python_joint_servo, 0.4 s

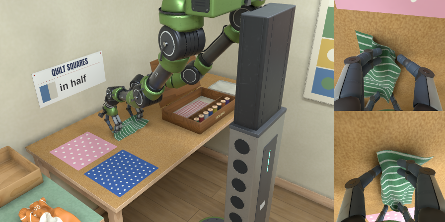R joints -14 34 44 -11 -45 -161, 681 -88 30, -10 0 -99, -99 0 10, 33, tips 0 -26 146, 12 25 146, -12 25 146. L joints -15 35 42 -12 -44 -160, 684 79 30, -10 1 -100, 100 -1 -10, 33, tips 0 26 145, 12 -24 147, -12 -25 147. Torso joints 739. Base. Camera -564 1049 965, 58 -66 -48, -76 -64 -4
right.servo_j([-0.236, 0.586, 0.775, -0.187, -0.784, -2.810])
right.gripper.move(0.033)
right.move_thumb(0.000, -0.026, 0.146)
right.move_index(0.012, 0.025, 0.146)
right.move_middle(-0.012, 0.025, 0.146)
left.servo_j([-0.254, 0.608, 0.737, -0.207, -0.769, -2.790])
left.gripper.move(0.033)
left.move_thumb(0.000, 0.026, 0.145)
left.move_index(0.012, -0.024, 0.147)
left.move_middle(-0.012, -0.025, 0.147)
torso.move(0.739)
base.move(0.000, 0.000, 0.000)

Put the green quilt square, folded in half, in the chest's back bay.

right.servo_j([-0.237, 0.557, 0.890, -0.173, -0.868, -2.829])
left.servo_j([-0.254, 0.574, 0.858, -0.191, -0.855, -2.813])
left.gripper.move(0.034)
left.move_index(0.012, -0.025, 0.147)
